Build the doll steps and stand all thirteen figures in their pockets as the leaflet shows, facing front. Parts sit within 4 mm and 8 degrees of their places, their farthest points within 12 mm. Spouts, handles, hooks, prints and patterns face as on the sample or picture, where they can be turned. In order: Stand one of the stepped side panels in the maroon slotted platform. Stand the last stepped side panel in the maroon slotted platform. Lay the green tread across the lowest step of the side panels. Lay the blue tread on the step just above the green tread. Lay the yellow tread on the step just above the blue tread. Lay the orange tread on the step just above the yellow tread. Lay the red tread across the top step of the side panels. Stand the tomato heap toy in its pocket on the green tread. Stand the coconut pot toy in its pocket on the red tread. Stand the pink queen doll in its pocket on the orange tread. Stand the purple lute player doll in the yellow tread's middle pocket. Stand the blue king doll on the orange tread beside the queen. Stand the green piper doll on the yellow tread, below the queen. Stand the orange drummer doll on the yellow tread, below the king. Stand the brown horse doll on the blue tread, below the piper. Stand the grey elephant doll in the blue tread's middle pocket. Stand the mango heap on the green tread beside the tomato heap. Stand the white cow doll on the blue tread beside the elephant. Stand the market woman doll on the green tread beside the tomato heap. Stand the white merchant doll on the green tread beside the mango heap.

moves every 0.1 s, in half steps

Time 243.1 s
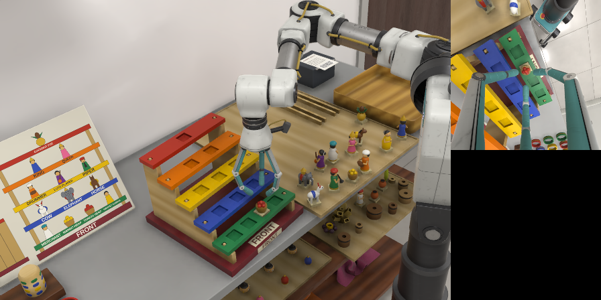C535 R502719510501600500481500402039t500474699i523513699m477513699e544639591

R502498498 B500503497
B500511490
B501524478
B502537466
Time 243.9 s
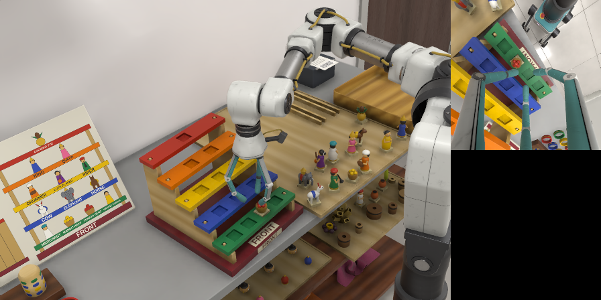C535 R497719502501600500462500408039t500474699i523513699m477513699e552639574

B504565437
B504563439
B504559443
B504553449
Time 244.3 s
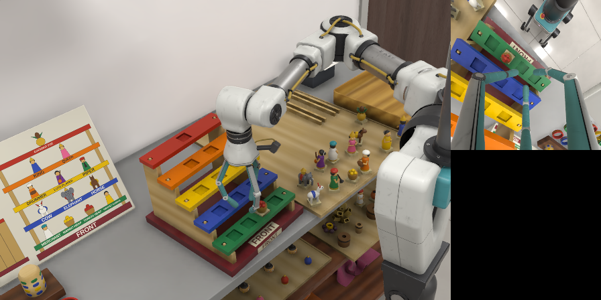C535 R492719496501600500446500416039t500474699i523513699m477513699e560639558

B503545458
B502534468
B501522479
B500510490
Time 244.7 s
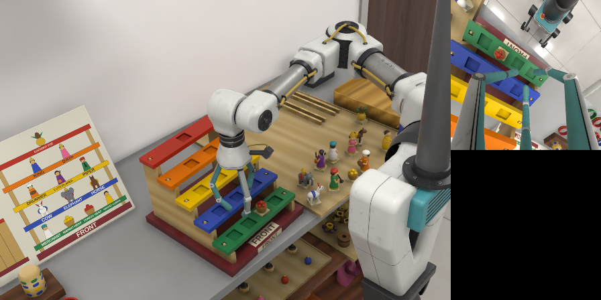C535 R489719494501600500439500421039t500474699i523513699m477513699e564639549

hold
hold
hold
hold
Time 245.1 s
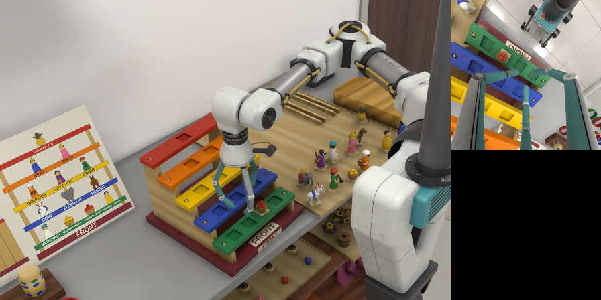C535 R490719495500600499439500421039t500474699i523513699m477513699e565639549

hold
R500482498500502500500t500497500i502502500m498501500 B500500500
R510466510500506500500i503502500
R535462545500514500500m498501500
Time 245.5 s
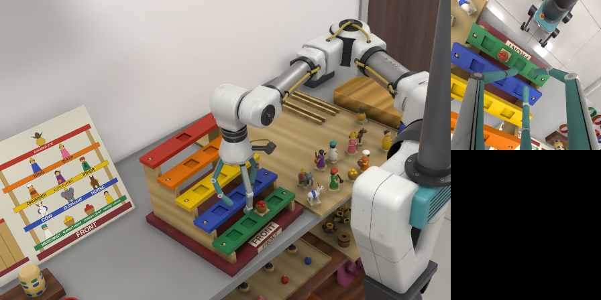C535 R491716496500600499438499422044t500471699i525514699m476514699e565638549

R563472579500520500500
R584486608502526500500
R596496622500526500500e645506533
R602504630500526500500e654510525
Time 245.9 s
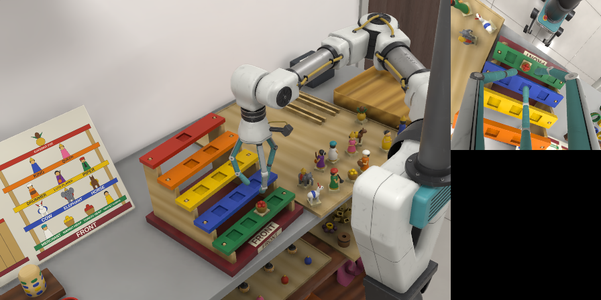C535 R504714514500600499428499431045t500471699i525515699m475514699e583638554

R602510632500526498500e650512515
R602512632502530498500
R600512630502532498500
R602512632502534500500
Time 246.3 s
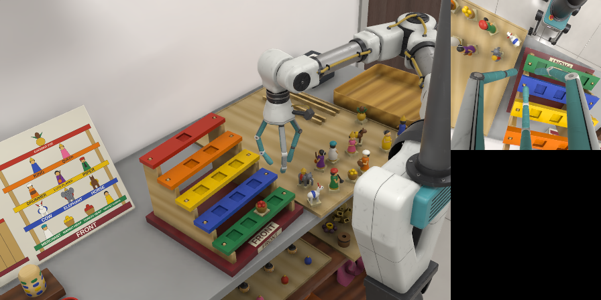C535 R520716536500600499417499444045t500471699i525515699m475514699e607640556

R602514632502534500500e626522484
R604514632502536498500e620516478
R602514632502536498500
R602516632502536498500
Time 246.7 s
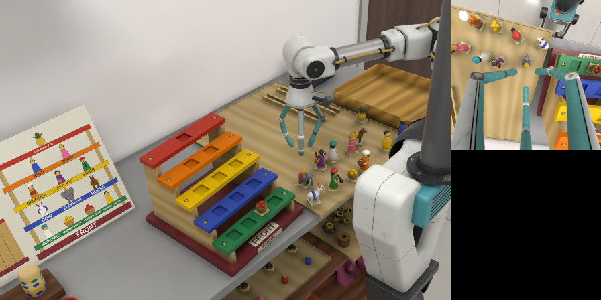C535 R536719558500600499408500461045t500471699i525515699m475514699e626643553

R602512632502534500500
R604514632502534500500
R604512632502534500500
R602512632502536500500e550506477
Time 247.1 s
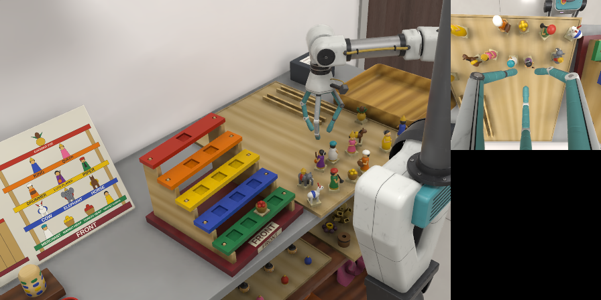C535 R553722580499600499402499480045t500471699i525515699m475514699e639647549

R602512632502536498500
R602514632502536498500
R602514632502534498500
R604514632502532500500
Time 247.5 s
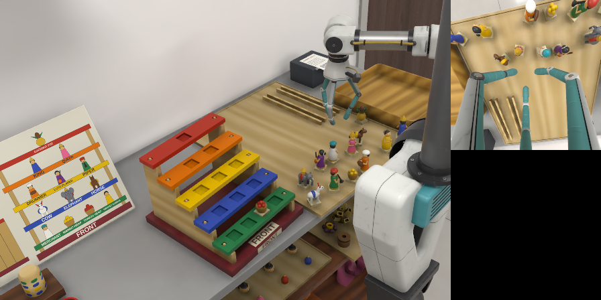C535 R569724602500600499400500499045t500471699i525515699m475514699e643647547

R602514632502528500500
R602516632502528500500e478504510
R600520630502528500500e462504519
R596528622502528498500e450504521
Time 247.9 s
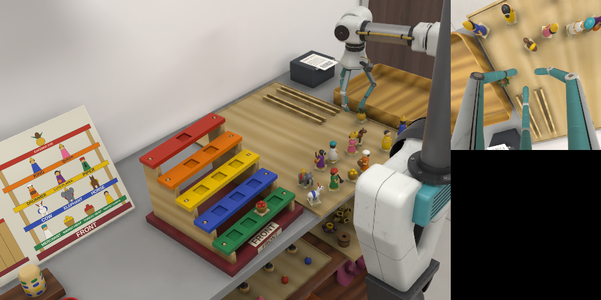C535 R586728624499600499401499515045t500471699i525515699m475514699e641648548

R586534608504528498500e440512525
R563538579504522498500e446514519
R539536549504516500500e458516515
R520526520e472512511
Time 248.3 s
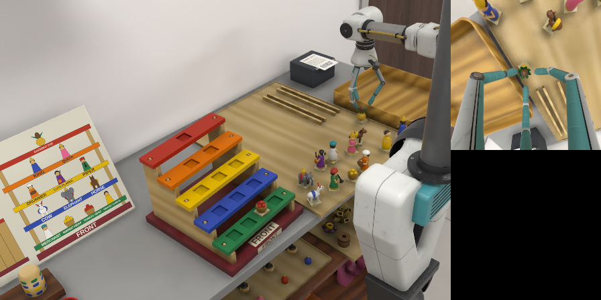C535 R596734637499600499404499527045t500471699i525515699m475514699e633650551

R510516506
hold
hold
hold
hold
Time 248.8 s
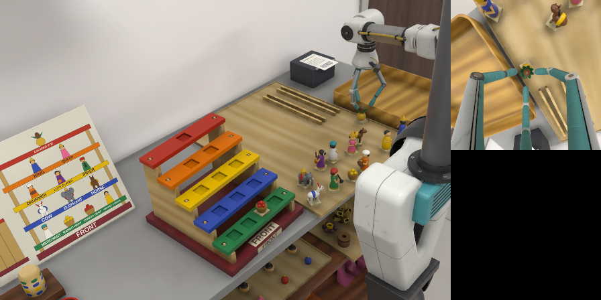C535 R596736638499600500404499528045t500471699i525515699m475514699e632650551

hold
hold
hold
R500496494
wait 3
R498508488
R498522482500500498500
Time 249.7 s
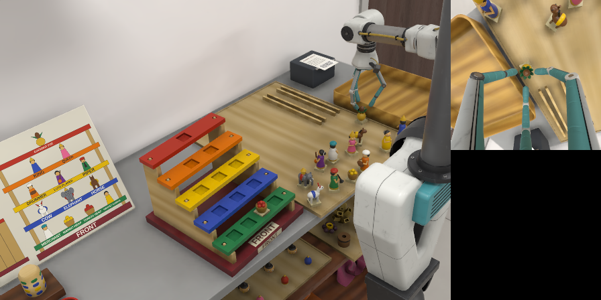C535 R596737637499600500404499528045t500471699i525515699m475514699e633651551

R498540482
R500550486498502498500
R500548492
R500540494
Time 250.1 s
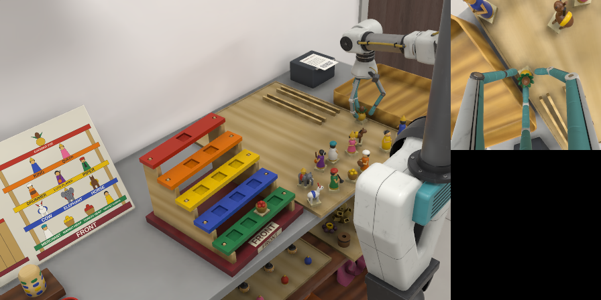C535 R596745636500600499404501529045t500471699i525515699m475514699e632653551

R500522496
R500510494
hold
Rt500503500i498499500m502499500
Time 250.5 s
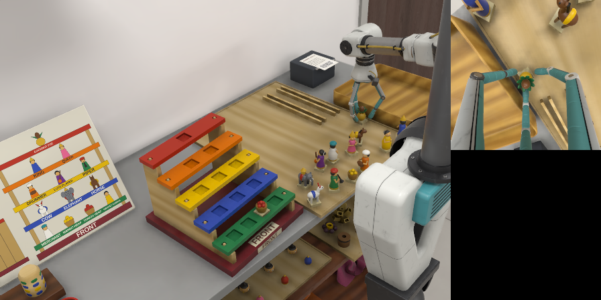C535 R596747635500600499404501529045t500471699i525515699m475514699e632654552

Rt500508500i493496500m507496500
Rt500511500i490494500m510494500
Rt500502499i497498499m503498499
Rt500506498i492495497m508495497
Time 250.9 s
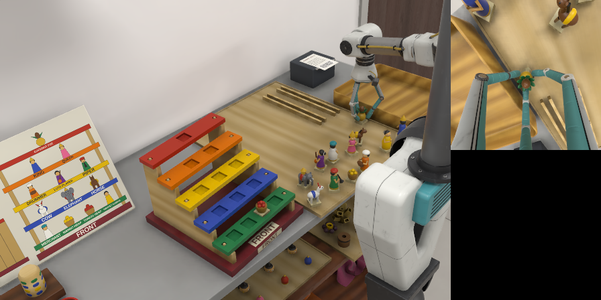C535 R596747635500600499404501529029t500479699i519510699m482510699e632654552

Rt500507498m509495497
R500494496i492496498
R500484496
R500470496
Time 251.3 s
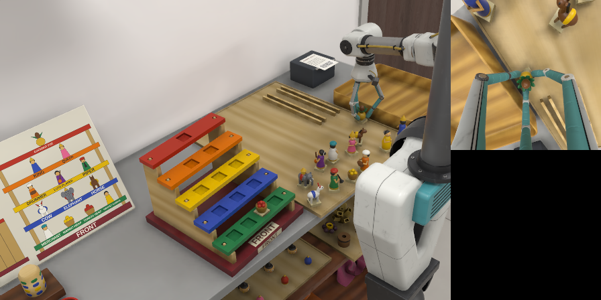C535 R596747636500600499404501529027t500481699i517510698m483510699e632654552

R500454496
R500442494
R500446494
R500456496
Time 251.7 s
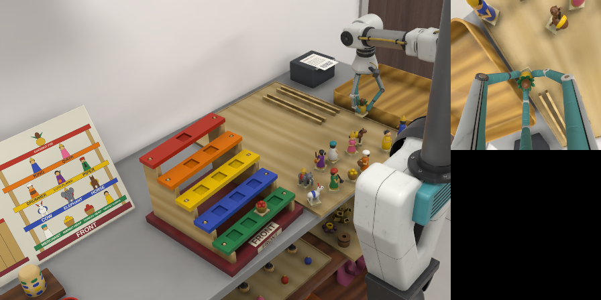C535 R596739635500600500404500529027t500481699i517510699m483510699e634652551

R500470496
R500482496
R500488496
hold
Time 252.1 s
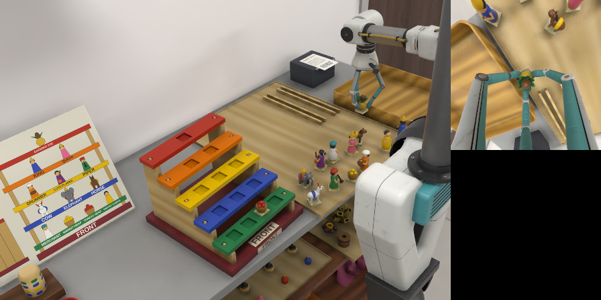C535 R596736635500600499404501529027t500481699i517510699m483510699e634651551

hold
hold
R488480488
R472464477
R441446459502498500500
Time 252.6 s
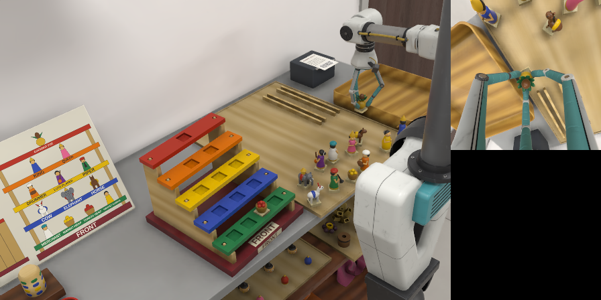C535 R595734635500600499404500529027t500481699i517510699m483510699e634650551

R413436442
R387432426500498500500
R372430418
R364434413498498500500
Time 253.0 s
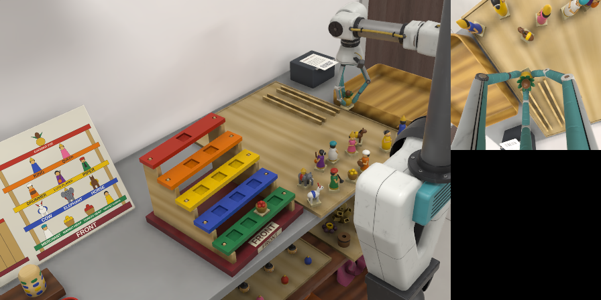C535 R579724625500600500404500528027t500481699i517510699m483510699e635648551

R360436411
R360436411e448462513
R360438409500498500500
R362436411500498500500
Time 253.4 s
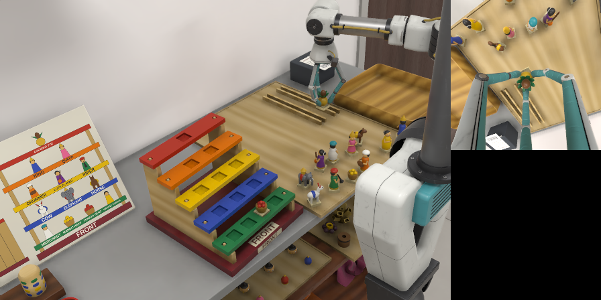C535 R556714611501600500404501527026t500481699i517510699m483510699e628644553

R362438409
R362438411498498500500e418470512
R360440411498496500500e410468510
R360438411e404464506
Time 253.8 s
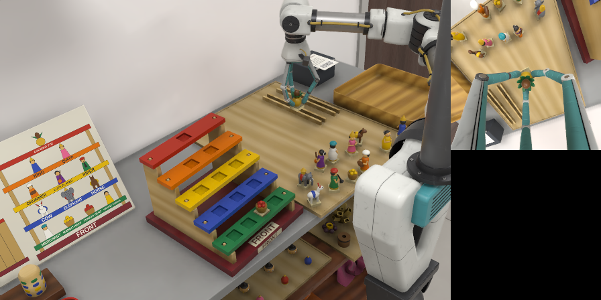C535 R534705597501600500403501526026t500481699i517510699m483510699e615638555

R360438409
R360438409500498502500
R360438411500498502500
R360438411e382466486
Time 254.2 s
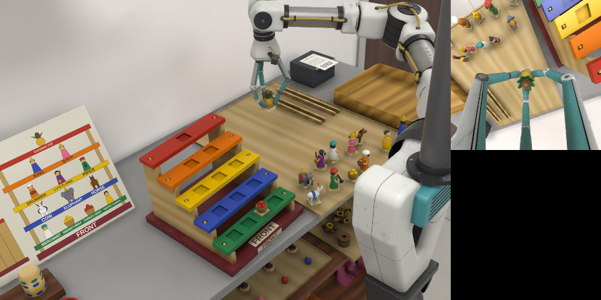C535 R511695584501600500403501524026t500481699i517510699m483510699e597633555

R362438411500498500500e376464478
R360438409500498500500e373462468
R360440409e369466460
R360442409500496502500e365470451
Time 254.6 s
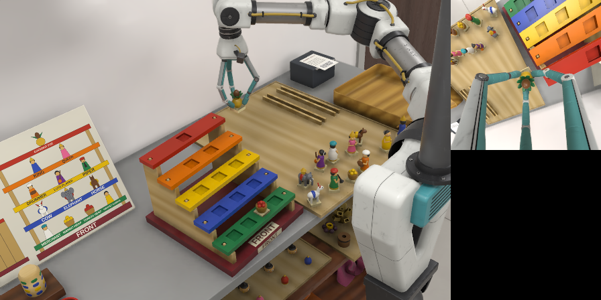C535 R488686570501600499403501523026t500481699i517510699m483510699e576626550

R358446409e361472439
R356460409e357482429
R358478409500498500500e358492417
R377514420e377510426
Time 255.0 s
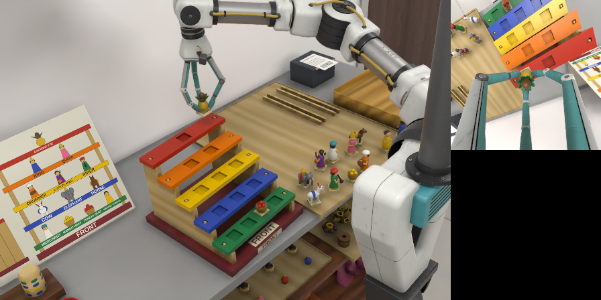C535 R465679556501600499402501522026t500481699i517510699m483510699e553622539

R403544434502498500500
R441556459502498502500
R472552479
R492534492
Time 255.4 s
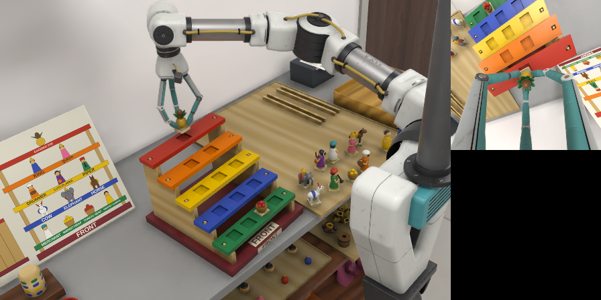C535 R452686548501600499402501521026t500481699i517510699m483510699e542626532

R500520496
hold
hold
hold
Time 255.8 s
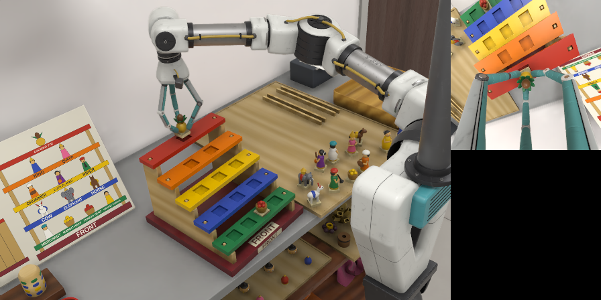C535 R452689548500600499402500521026t500481699i517510699m483510699e542628533

R500498496
hold
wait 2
R500498496500500498500i492497499
hold
